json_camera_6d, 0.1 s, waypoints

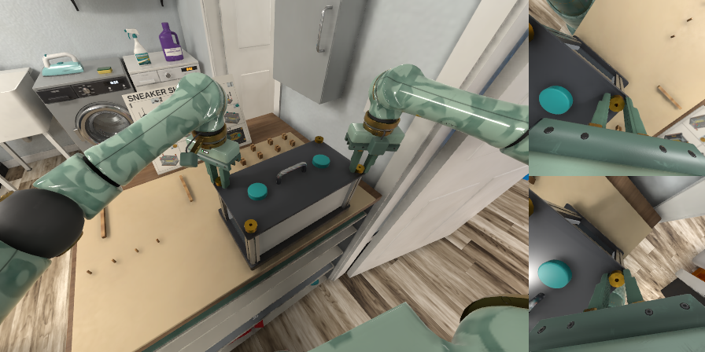R 256 -23 545, 0 71 70, 100 4 -4, 24. L -112 11 510, -1 72 70, -87 -35 35, 24. Base. Head -20 45. Camera 1418, 0 -71 -70
{"right": {"position": [0.256, -0.023, 0.545], "rotation": [0.054, -0.703, 0.709, 0.999, 0.039, -0.037], "gripper": 0.024}, "left": {"position": [-0.112, 0.011, 0.510], "rotation": [-0.492, 0.604, -0.627, -0.870, -0.346, 0.350], "gripper": 0.024}, "base": [0.000, 0.000, 0.000], "head": [-0.351, 0.779]}

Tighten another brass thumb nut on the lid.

{"right": {"position": [0.256, -0.023, 0.545], "rotation": [0.053, -0.703, 0.709, 0.999, 0.039, -0.036], "gripper": 0.040}, "left": {"position": [-0.112, 0.011, 0.510], "rotation": [-0.485, 0.607, -0.630, -0.875, -0.341, 0.345], "gripper": 0.040}, "base": [0.000, 0.001, 0.001], "head": [-0.335, 0.780]}
